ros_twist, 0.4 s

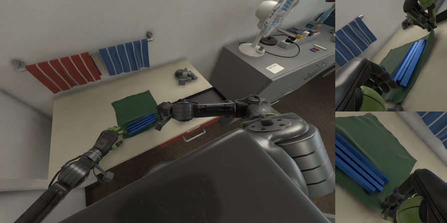R 364 -137 815, 5 2 -100, 97 23 6, 0, tips 15 38 125, 23 49 125, 4 50 126, -13 47 121, -28 49 110. L 354 92 805, 33 -32 -89, -62 64 -46, 30, tips 15 -25 124, 21 -70 126, 4 -70 125, -13 -70 122, -27 -72 109. Base. Head -26 57. Camera 83 -30 1348, 49 -24 -84, -44 -90 0

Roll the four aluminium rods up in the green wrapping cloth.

right_twist: {linear: {x: 0.000, y: 0.000, z: 0.000}, angular: {x: 0.00, y: 0.00, z: 0.00}}
right_gripper: {position: 0.000}
right_thumb: {thumb_x: 0.000, thumb_y: 0.000, thumb_z: 0.000}
right_index: {index_x: 0.000, index_y: 0.000, index_z: 0.000}
right_middle: {middle_x: 0.000, middle_y: 0.000, middle_z: 0.000}
right_ring: {ring_x: 0.000, ring_y: 0.000, ring_z: 0.000}
right_little: {little_x: 0.000, little_y: 0.000, little_z: 0.000}
left_twist: {linear: {x: 0.010, y: -0.010, z: 0.000}, angular: {x: 0.00, y: -0.01, z: -0.01}}
left_gripper: {position: 0.032}
left_thumb: {thumb_x: 0.001, thumb_y: 0.002, thumb_z: 0.000}
left_index: {index_x: 0.000, index_y: 0.000, index_z: 0.000}
left_middle: {middle_x: 0.000, middle_y: 0.000, middle_z: 0.000}
left_ring: {ring_x: 0.000, ring_y: 0.000, ring_z: 0.000}
left_little: {little_x: 0.000, little_y: 0.000, little_z: 0.000}
cmd_vel: {linear: {x: 0.000, y: 0.000}, angular: {z: 0.000}}
head: {pan: 0.00, tilt: 0.00}
